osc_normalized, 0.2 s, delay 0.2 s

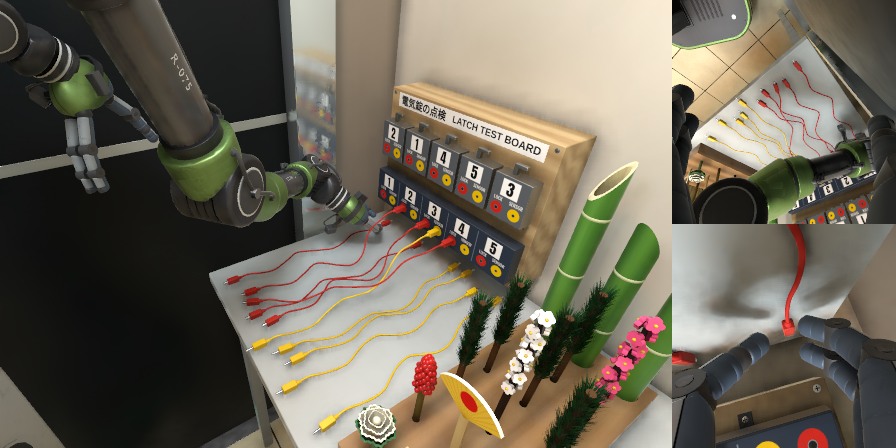R 539 -546 815, 48 -57 -67, 85 49 20, 22, tips 0 -20 146, 12 19 147, -12 19 147. L 309 -91 1113, 8 -21 -97, 96 -26 14, 126, tips 0 75 145, 12 -74 147, -12 -74 147. Base. Camera -282 -404 1370, 83 -4 -56, -5 -100 0

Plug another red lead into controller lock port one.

[-0.028, 0.010, -0.025, 0.000, 0.000, 0.000, 0.64, 0.000, 0.000, 0.000, 0.000, 0.000, 0.000, 0.000, 0.000, 0.000, 0.002, 0.000, -0.001, 0.000, 0.000, 0.000, -1.00, 0.000, 0.000, 0.000, 0.000, 0.000, 0.000, 0.000, 0.000, 0.000, 0.000, 0.000, 0.000]
